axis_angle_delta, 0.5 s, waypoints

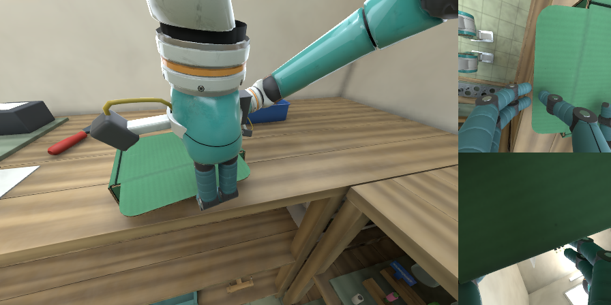R 532 -78 88, -11 95 -29, -95 -2 32, 86, tips 0 -52 145, 12 51 147, -12 51 147. L 351 -60 85, 22 2 -98, 97 6 22, 9, tips 0 14 145, 12 -13 147, -12 -12 147. Base. Head -21 34. Camera 191 -32 250, 77 -30 -56, -36 -93 0

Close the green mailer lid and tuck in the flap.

right position: -0.2 0.0 -0.2; rotation: 0.04 -0.98 -0.19 2.9; gripper: 6.6; thumb: 0.0 0.2 0.0; index: 0.0 -0.2 0.0; middle: 0.0 -0.3 0.0
left position: 0.3 0.1 -1.7; rotation: -0.64 -0.74 -0.18 9.9; gripper: 0.9; thumb: 0.0 0.0 0.1; index: 0.0 0.1 0.0; middle: 0.0 0.0 0.0
base: 0.0 0.0 0.0
